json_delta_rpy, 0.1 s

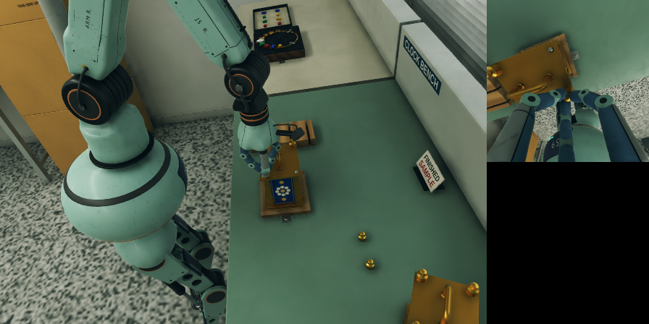R 290 -212 155, 0 0 -100, -94 -35 0, 7, tips 0 -11 146, 6 8 144, -13 3 146. Base. Camera 121 -826 755, 15 73 -66, 93 -34 -17

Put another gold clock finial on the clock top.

{"arm": {"position": {"x": 0.4, "y": 0.5, "z": 0.0}, "rotation": {"roll": 0.4, "pitch": 0.2, "yaw": -11.3}, "grip": 0.00, "index": {"index_x": 1.3, "index_y": -2.2, "index_z": 0.5}, "middle": {"middle_x": 0.5, "middle_y": 1.6, "middle_z": 0.0}}}
